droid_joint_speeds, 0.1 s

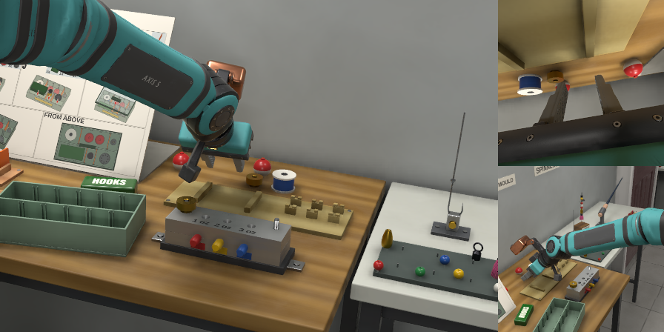R joints -12 5 113 28 21 -37, 795 194 50, 63 31 -72, -44 90 0, 42. Camera -188 -631 581, 73 57 -39, 64 -77 6

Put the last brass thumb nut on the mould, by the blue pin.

[-0.08, 0.04, -0.08, -1.05, 0.02, 1.42, 0.62]
